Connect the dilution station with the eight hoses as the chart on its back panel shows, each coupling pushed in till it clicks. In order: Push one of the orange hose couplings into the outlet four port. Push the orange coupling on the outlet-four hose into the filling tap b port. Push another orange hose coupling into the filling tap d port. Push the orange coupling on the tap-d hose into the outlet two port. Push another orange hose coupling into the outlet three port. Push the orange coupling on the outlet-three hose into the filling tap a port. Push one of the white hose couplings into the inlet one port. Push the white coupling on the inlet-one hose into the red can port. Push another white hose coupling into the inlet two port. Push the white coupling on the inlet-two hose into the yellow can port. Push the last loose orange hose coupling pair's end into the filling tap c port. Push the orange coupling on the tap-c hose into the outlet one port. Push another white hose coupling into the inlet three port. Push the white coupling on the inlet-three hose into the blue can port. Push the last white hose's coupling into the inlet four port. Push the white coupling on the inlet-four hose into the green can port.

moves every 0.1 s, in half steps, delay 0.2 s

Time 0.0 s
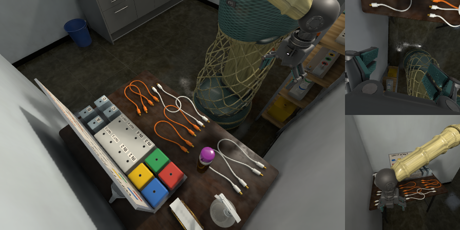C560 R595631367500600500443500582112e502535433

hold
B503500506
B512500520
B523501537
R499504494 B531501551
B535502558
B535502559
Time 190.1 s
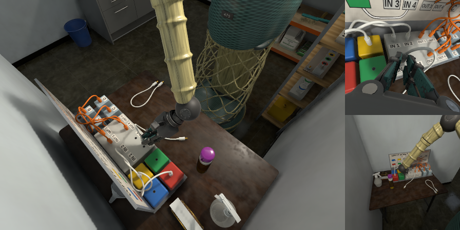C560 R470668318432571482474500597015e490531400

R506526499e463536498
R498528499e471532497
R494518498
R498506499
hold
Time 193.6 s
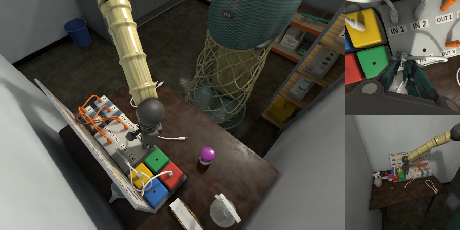C560 R467675317479598495474500597015e452551416

R499512502
R500506503501500498512
R500504503
R499500502501500498500
R500496500
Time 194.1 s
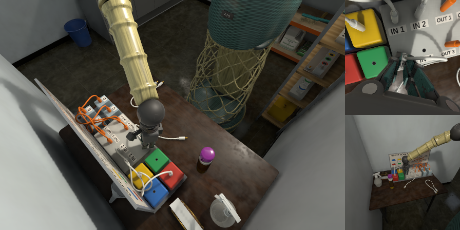C560 R467676318479598495474499597026e452551416

hold
hold
hold
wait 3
R503500500
hold
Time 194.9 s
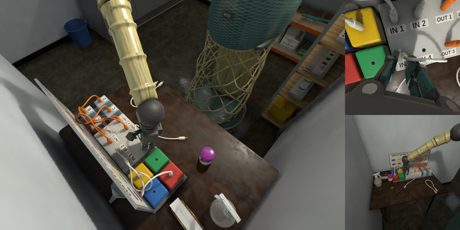C560 R467675318480598496474499597027e451551416

hold
hold
R512500504
R525498507e513486493
R532494508
R529486508
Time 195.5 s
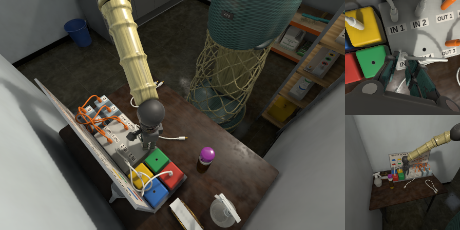C560 R469675318480598495474499597027e453550416

R519468505
R509444502
R509414502
R510394503501500498500
R518402507505504484500
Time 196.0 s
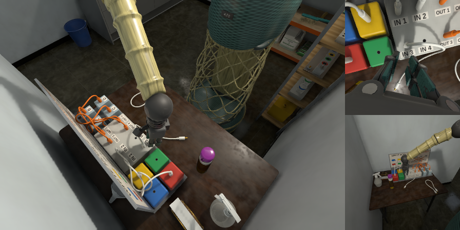C560 R475666320480598495474499596027e454541418

R527434514509508466500
R535494523512510453500
R543544529513512446500e434588524
R547568530512514443500e434606524
R547570530509514441500e433620529
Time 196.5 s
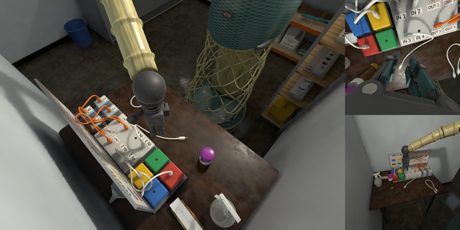C560 R482651324506600502479499598027e443546427

R545572531508514439500
R543576529506512441500
R540586527505512445500
R535592523504512450500
R522580515502508468500e486608517
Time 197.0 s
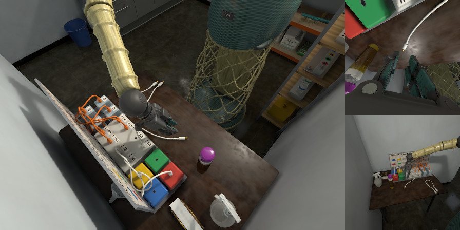C560 R494670331555583506490499600027e428580436

R508560506500504487500e498558506
R504532501e502524497
Re501508498
hold
hold
